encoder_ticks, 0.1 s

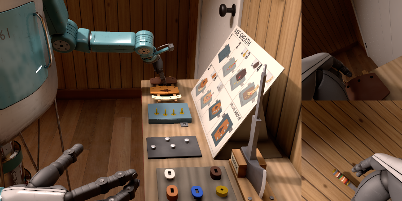R joints -22 41 -3 116 7 15 118, 416 -239 253, 45 89 9, 89 -45 5, 96, tips 15 -12 123, 21 106 124, 4 106 125. L joints -9 31 19 93 -6 -76 108, 320 614 31, 32 11 -94, 34 -94 0, 53, tips 15 0 124, 15 -93 126, 7 -44 74. Torso joints 356. Base. Camera 584 -595 552, -22 86 -45, 97 25 -1
1799,2516,2015,3369,2126,2223,3396,96,15,-12,123,21,106,124,4,106,125,1942,2401,2264,3106,1978,1183,3275,53,15,0,124,15,-93,126,7,-44,74,356,0,0,2048

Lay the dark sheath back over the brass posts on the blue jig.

1799,2516,2015,3369,2126,2223,3396,96,15,-12,123,21,106,124,4,106,125,1946,2396,2259,3090,1971,1196,3279,53,15,-1,124,15,-93,126,7,-44,74,356,0,0,2048
